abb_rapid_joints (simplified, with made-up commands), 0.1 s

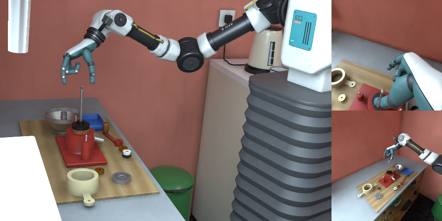R joints 36 36 81 49 -76 20, 597 -415 259, 11 44 -89, 97 -26 0, 48, tips 15 3 125, 15 90 125, 6 44 74, -10 40 66, -21 39 60. Torso joints 412. Base. Camera 1273 969 714, -56 -76 -33, -82 57 8
MoveAbsJ [35.7,36.1,81.0,48.5,-76.0,20.1], v10, fine, tool0;
g_MoveTo 48.3;
Set_thumb [14.7,3.4,124.6];
Set_index [15.1,89.9,125.2];
Set_middle [6.2,43.6,74.3];
Set_ring [-9.7,40.3,65.9];
Set_little [-21.4,39.2,59.5];
Set_torso [412.5];
Set_base [0.0,0.0,0.0];

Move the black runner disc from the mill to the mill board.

MoveAbsJ [30.2,35.5,78.6,50.1,-68.9,16.5], v300, fine, tool0;
g_MoveTo 47.9;
Set_thumb [15.6,3.9,124.6];
Set_index [15.2,89.8,125.5];
Set_middle [6.2,43.7,74.4];
Set_ring [-9.7,39.6,65.9];
Set_little [-21.2,39.1,60.0];
Set_base [0.1,0.0,0.0];
